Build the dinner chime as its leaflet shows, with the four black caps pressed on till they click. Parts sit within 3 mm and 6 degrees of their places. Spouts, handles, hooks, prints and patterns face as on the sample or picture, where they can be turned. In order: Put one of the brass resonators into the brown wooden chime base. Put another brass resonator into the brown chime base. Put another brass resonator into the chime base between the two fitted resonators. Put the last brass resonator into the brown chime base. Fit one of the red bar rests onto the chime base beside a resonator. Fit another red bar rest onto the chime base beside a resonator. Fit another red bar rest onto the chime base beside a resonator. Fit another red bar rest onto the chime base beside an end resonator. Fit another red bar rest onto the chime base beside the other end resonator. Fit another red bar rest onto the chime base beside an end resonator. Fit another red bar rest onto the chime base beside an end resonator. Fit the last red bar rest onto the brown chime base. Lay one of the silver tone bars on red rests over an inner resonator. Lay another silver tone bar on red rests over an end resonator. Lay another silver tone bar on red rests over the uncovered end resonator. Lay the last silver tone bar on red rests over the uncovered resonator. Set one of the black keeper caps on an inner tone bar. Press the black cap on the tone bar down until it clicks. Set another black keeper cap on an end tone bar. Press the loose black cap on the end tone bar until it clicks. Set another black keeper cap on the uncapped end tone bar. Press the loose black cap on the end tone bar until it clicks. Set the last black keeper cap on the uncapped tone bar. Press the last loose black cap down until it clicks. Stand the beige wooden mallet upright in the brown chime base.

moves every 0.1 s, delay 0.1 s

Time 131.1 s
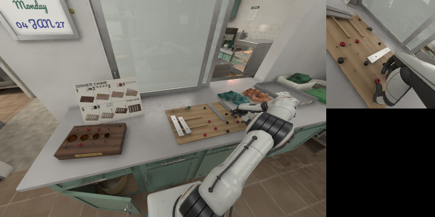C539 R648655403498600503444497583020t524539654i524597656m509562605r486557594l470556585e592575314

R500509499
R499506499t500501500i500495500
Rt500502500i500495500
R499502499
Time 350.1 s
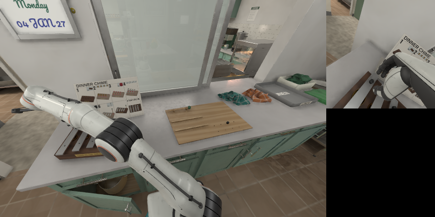C539 R364622372496600500468499595046t522533677i534600678m509600678r486557590l469557581e478561297

R553488505r500500503l501500502
R553489504l500500502
R554489505500501499500l500499502
R554489504
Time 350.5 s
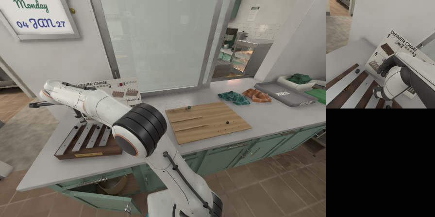C539 R387617374496600500468499595048t522532677i534601678m509601678r486557593l469556584e496546292

R553490504
R552491505
R552491505
R553492505499501498500
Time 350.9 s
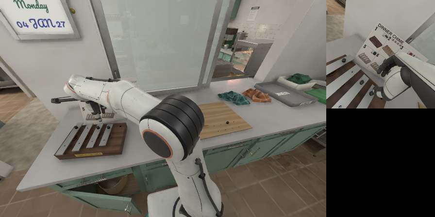C539 R410613377496600500469498595048t522532677i534601678m509601678r486557594l469556585e512539285

R554493505
R553495505500501499500
R554495505
R554496505500501499500
